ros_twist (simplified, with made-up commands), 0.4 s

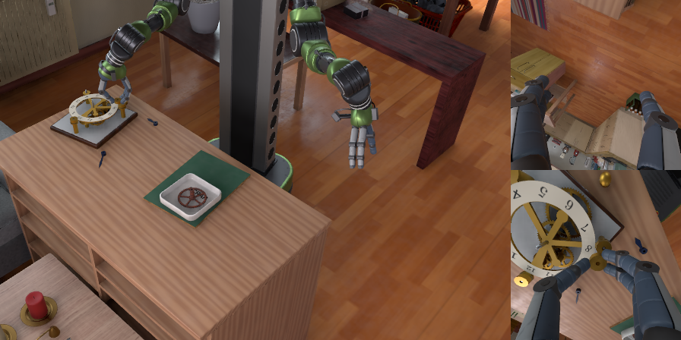R 501 -205 908, 0 1 -100, -69 73 1, 16, tips 0 -16 145, 12 17 146, -12 18 146. L 532 685 1057, 33 34 -88, -94 6 -33, 126, tips 0 75 145, 12 -74 147, -12 -74 147. Base. Camera 1761 930 2073, -67 -32 -67, -46 89 4

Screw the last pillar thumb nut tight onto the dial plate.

right_twist: {linear: {x: -0.027, y: -0.224, z: 0.010}, angular: {x: 0.01, y: 0.00, z: 0.41}}
right_gripper: {position: 0.001}
right_thumb: {thumb_x: 0.000, thumb_y: 0.000, thumb_z: 0.000}
right_index: {index_x: 0.000, index_y: 0.000, index_z: 0.000}
right_middle: {middle_x: 0.000, middle_y: 0.000, middle_z: 0.000}
left_twist: {linear: {x: 0.000, y: 0.000, z: 0.000}, angular: {x: 0.00, y: 0.00, z: 0.00}}
left_gripper: {position: 0.126}
left_thumb: {thumb_x: 0.000, thumb_y: 0.000, thumb_z: 0.000}
left_index: {index_x: 0.000, index_y: 0.000, index_z: 0.000}
left_middle: {middle_x: 0.000, middle_y: 0.000, middle_z: 0.000}
cmd_vel: {linear: {x: 0.000, y: 0.000}, angular: {z: 0.000}}
